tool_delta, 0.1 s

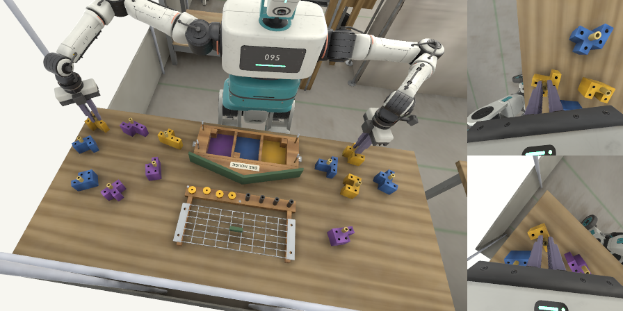R -523 813 634, 0 100 0, 91 0 43, 13. L 516 814 513, 0 100 0, 0 0 -100, 13. Base. Camera 878, 3 87 50, 100 -4 0

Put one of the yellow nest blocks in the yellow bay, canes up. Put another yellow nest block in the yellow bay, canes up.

R499500493500500500487 L500500500500500500488 B500500500
